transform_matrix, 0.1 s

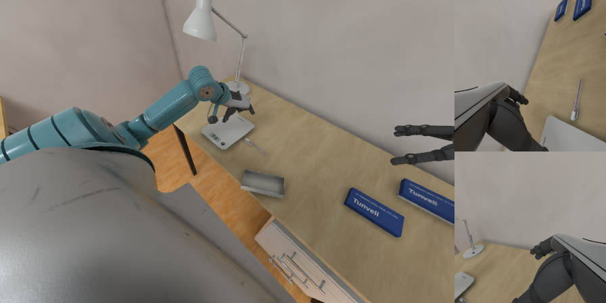R 582 -66 274, -12 77 -62, 99 14 -2, 96, tips 15 -12 123, 21 106 124, 4 106 125. L 494 354 149, 25 21 -95, -87 48 -12, 72, tips 15 12 123, 15 -106 124, 6 -44 75. Camera 141 53 548, 41 42 -81, 72 -69 0
right matrix: -0.073 0.990 -0.124 0.582 0.616 0.143 0.774 -0.066 0.784 -0.020 -0.620 0.274; gripper: 0.096; thumb: 0.015 -0.012 0.123; index: 0.021 0.106 0.124; middle: 0.004 0.106 0.125
left matrix: -0.430 -0.869 0.246 0.494 -0.853 0.480 0.206 0.354 -0.297 -0.121 -0.947 0.149; gripper: 0.072; thumb: 0.015 0.012 0.123; index: 0.015 -0.106 0.124; middle: 0.006 -0.044 0.075

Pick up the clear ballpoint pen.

right matrix: -0.073 0.990 -0.125 0.582 0.616 0.143 0.774 -0.066 0.784 -0.020 -0.620 0.274
left matrix: -0.273 -0.926 0.260 0.509 -0.961 0.276 -0.025 0.316 -0.049 -0.257 -0.965 0.142; index: 0.016 -0.106 0.124; middle: 0.006 -0.044 0.074
